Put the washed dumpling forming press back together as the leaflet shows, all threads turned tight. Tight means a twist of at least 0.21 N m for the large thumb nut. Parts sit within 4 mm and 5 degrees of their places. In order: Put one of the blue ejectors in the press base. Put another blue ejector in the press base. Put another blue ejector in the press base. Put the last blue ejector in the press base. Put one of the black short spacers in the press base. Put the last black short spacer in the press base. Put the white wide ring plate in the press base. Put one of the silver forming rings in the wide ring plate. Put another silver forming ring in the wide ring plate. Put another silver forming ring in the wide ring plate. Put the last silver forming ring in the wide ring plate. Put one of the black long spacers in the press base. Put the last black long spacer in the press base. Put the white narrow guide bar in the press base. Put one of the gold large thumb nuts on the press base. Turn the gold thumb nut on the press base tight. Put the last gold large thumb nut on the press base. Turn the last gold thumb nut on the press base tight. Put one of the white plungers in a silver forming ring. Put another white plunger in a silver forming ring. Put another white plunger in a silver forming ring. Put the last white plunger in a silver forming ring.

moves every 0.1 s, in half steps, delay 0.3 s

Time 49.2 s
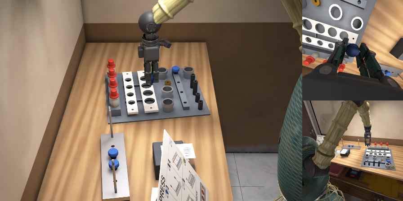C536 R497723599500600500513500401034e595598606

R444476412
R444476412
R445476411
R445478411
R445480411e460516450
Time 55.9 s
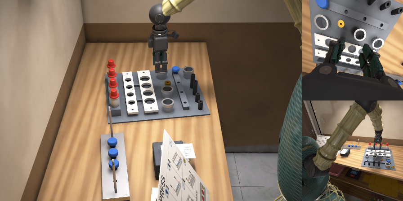C536 R514733644500600499513499401051e611606631

R548518589e539522541
R541522577e529524535
R528532557e515524526
R516534531e500518517
R506526511e494510509
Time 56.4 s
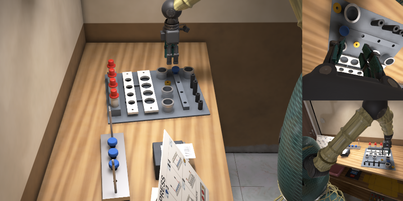C536 R526739666500600499513499401051e622613643

R501514502e494506502
R500508500e496504501
hold
R499500498
hold
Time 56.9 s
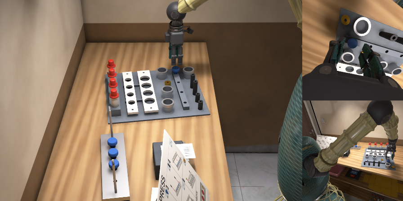C536 R529746672500600499513499401051e621616646

hold
hold
R503524498501500502497
R504550499
R502554499
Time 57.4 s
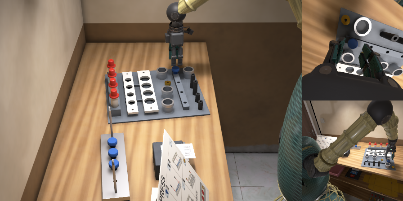C536 R529746672500600500513500401051e621616646

R502542499
R500524497
R500512497
hold
hold
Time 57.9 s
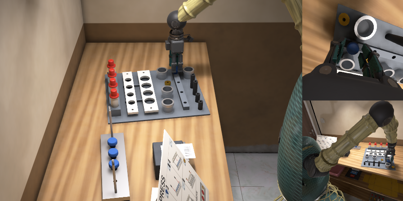C536 R529758672500600500513500401048e616620647

R502498499500498500460
R502498499500498500460
R499498498500500500460
R499498498502500499490
R499500498502500499490
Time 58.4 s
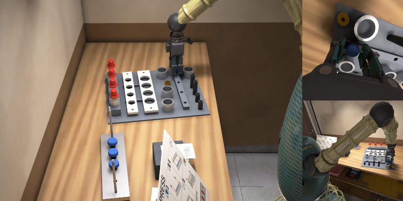C536 R529758672500600500514500401035e616621648

R500500497500500500490
hold
R500498500
hold
hold
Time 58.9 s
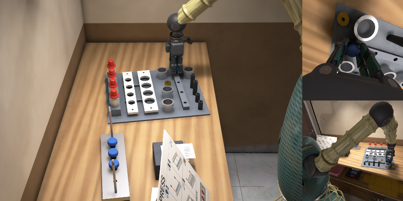C536 R529758672500600500514500401034e616621647

hold
R502472499
R500444497e528478494
R495418484500502500500e531466484
R490412467500504500500e523458470
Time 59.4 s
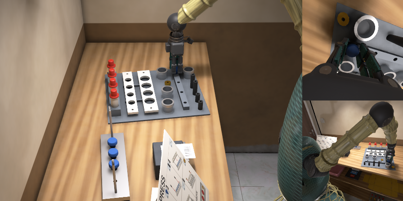C536 R529754672500600500514500401034e617620647

R479436438500510497500e496456458
R469468413500516497500
R465490401500520500500
R464498397498520501500
R466500398498518501500
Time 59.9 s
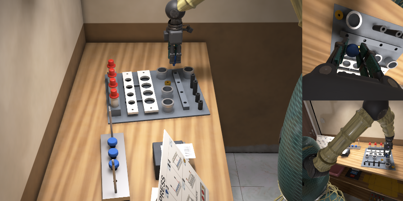C536 R524738657500600501504501400034e618609638

R467502400499518498500e451480445
R466502398499518498500e452484443
R466502398500518500500
R466502398498516501500
R466502398498518501500
